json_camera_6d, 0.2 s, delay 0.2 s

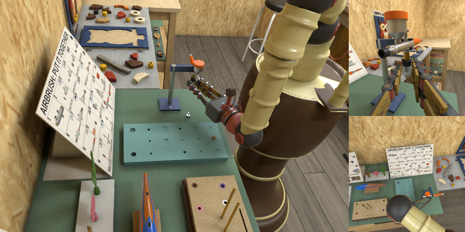R 73 -113 1001, -54 -61 58, 84 -30 46, 20. Base. Camera 713, 10 -73 -68
{"arm": {"position": [0.073, -0.113, 1.001], "rotation": [0.100, -0.734, -0.671, 0.835, -0.305, 0.458], "gripper": 0.020}, "base": [0.000, 0.000, 0.000]}

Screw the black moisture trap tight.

{"arm": {"position": [0.077, -0.118, 1.002], "rotation": [0.104, -0.731, -0.674, 0.523, -0.537, 0.662], "gripper": 0.016}, "base": [0.000, 0.000, 0.000]}
